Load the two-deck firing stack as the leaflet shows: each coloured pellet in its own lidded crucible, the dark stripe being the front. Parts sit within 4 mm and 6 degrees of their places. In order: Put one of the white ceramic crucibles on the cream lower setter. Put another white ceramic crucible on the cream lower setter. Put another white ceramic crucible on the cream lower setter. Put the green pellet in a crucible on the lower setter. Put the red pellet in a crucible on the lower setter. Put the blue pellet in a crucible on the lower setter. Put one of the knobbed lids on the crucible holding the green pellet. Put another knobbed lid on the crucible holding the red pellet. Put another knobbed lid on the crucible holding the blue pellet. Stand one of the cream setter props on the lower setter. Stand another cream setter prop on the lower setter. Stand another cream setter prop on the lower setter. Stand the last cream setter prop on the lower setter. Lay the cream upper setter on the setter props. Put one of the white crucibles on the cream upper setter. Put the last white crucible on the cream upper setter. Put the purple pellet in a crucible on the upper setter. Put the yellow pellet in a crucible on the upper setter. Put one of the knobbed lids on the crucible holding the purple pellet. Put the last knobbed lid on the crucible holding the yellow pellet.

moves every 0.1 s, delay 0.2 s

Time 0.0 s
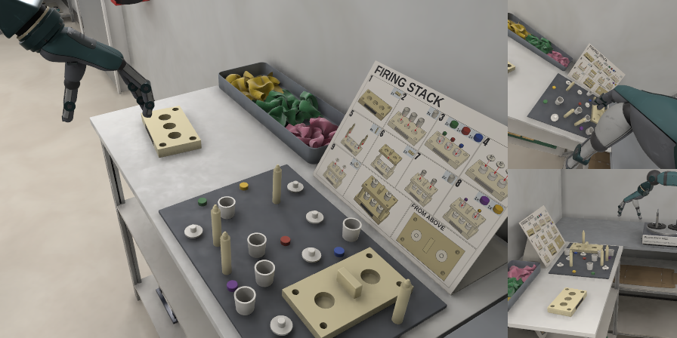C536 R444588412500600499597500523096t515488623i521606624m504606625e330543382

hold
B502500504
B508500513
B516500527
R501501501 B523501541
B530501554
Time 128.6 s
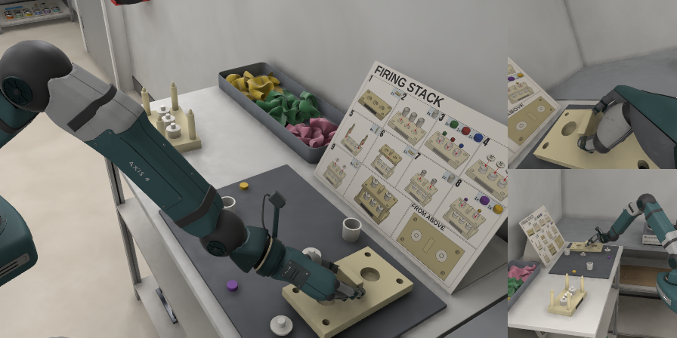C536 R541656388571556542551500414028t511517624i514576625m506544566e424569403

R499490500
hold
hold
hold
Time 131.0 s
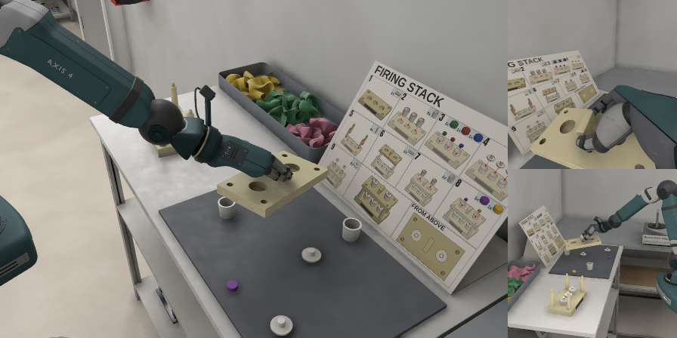C536 R508630433547570554578497437028t514517624i514576626m506545563e388546417

R471492544496488503500
R471491544496487503500
R471492544496487502500
R472491544496487502500
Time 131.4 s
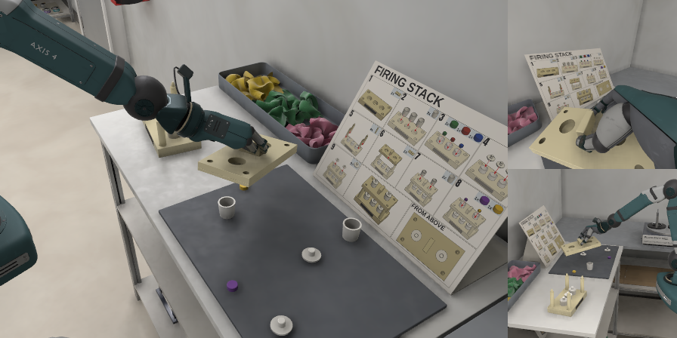C536 R495627453533576556588496453028t514517624i515576626m506545563e377544419

R472491544496486502500
R472491545496486502500
R471491545496486502500
R471491545496485502500
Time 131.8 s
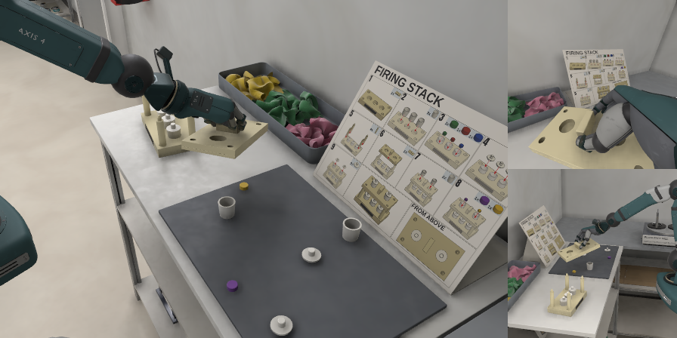C536 R485625467522580557595496468028t515517624i515576626m506545563e373543419

R471491544496485501500
R472491544496485501500
R471491545496485501500
R471491545496485501500
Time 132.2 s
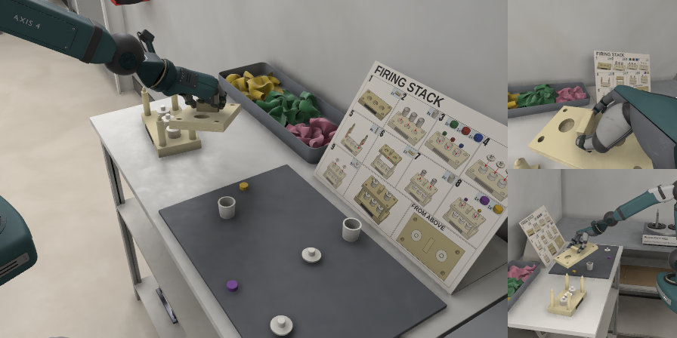C536 R473623485509584554599497488028t515517624i515576626m506545563e370543419

R470491545496485501500
R470491545496485500500
R470491545496485500500
R471492544496486500500
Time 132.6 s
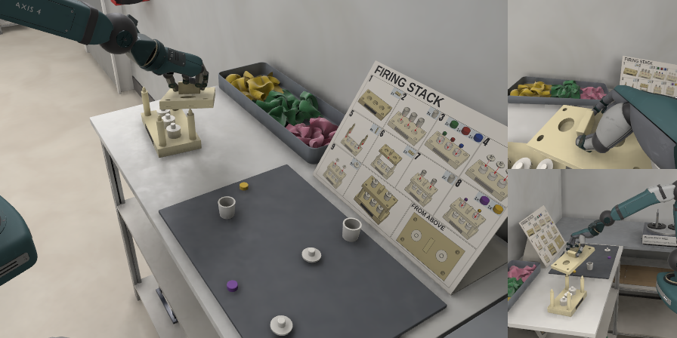C536 R461620502497587549600498509028t515517624i515576626m506545563e370543420

R472493542496487500500
R475497537497488500500t502521496
R479501531497490500500
R485505521498494500500
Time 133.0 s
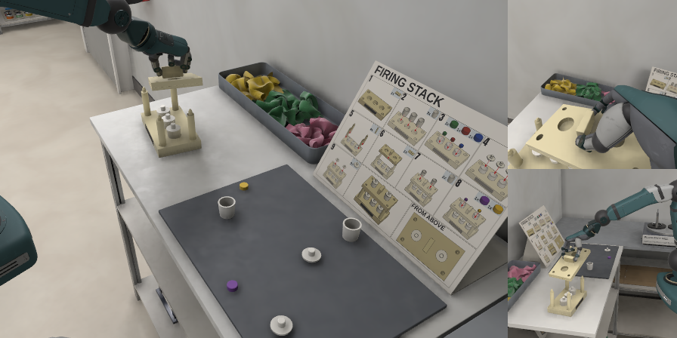C536 R450618519488590542596499529028t515517624i515576626m506545563e372544424

R491508512499497500500
R496505505500499500500
hold
R499497500
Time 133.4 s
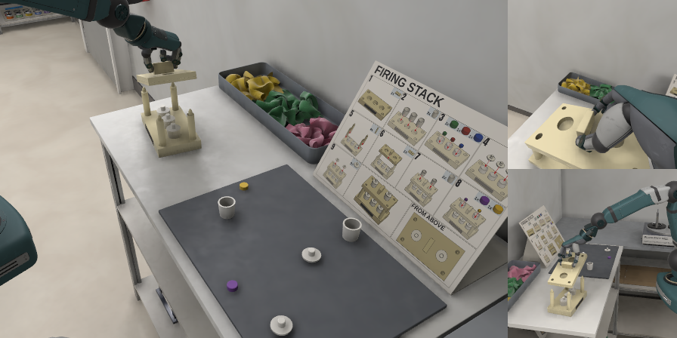C536 R444621528484591538592500539028t515517624i515576626m506545563e375544429

hold
R500497499500500500500
hold
R500497499
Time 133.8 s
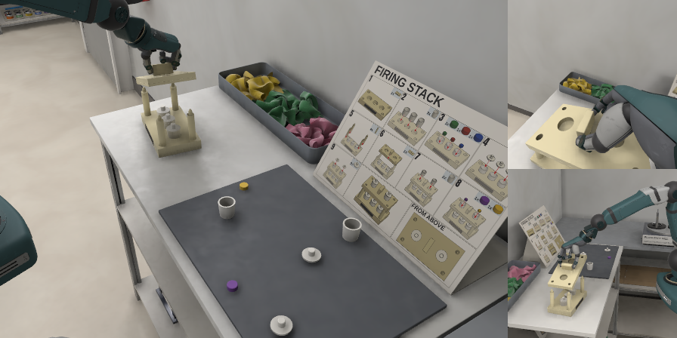C536 R443622529484591538592500539028t515517624i515576626m506545563e375545429

hold
R499498500t501521496
R498500504501500500500
R497502508502500501500
